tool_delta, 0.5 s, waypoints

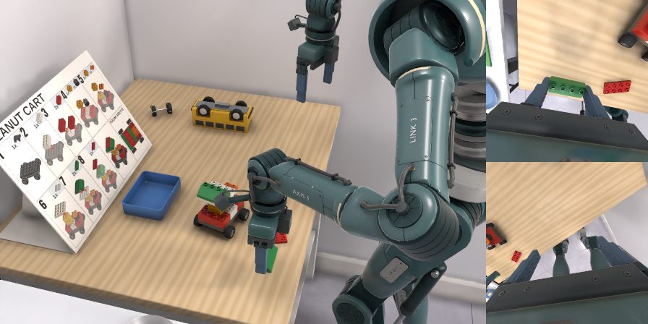R 177 626 1160, 0 100 0, 61 0 79, 110. L 49 776 751, 0 100 -1, 25 1 97, 63. Base. Camera 840, 0 59 81, 100 -1 0

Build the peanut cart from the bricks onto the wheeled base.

R500500500 L551554398499497434488 B500500500
